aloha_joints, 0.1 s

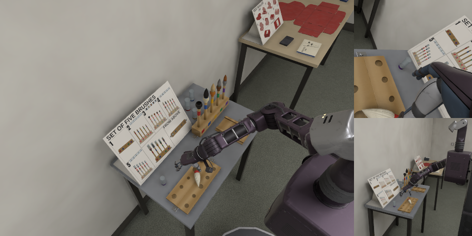R joints 58 30 -91 98 34 -47 44, 475 8 89, -1 0 -100, 76 64 0, 81, tips 12 -10 103, 20 88 105, 5 90 106, -8 34 55, -18 33 50. Torso joints 741. Base. Camera 105 338 1058, 50 -40 -77, -68 -73 -7
[1.004, 0.531, -1.596, 1.710, 0.596, -0.825, 0.763, 1.00, 0.012, -0.010, 0.103, 0.020, 0.088, 0.105, 0.005, 0.090, 0.106, -0.008, 0.034, 0.055, -0.018, 0.033, 0.050, 0.741, 0.000, 0.000, 0.000]

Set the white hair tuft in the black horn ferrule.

[1.005, 0.532, -1.596, 1.712, 0.596, -0.826, 0.763, 1.00, 0.013, -0.006, 0.104, 0.020, 0.086, 0.105, 0.005, 0.087, 0.106, -0.008, 0.034, 0.055, -0.017, 0.033, 0.050, 0.741, 0.000, 0.000, 0.000]
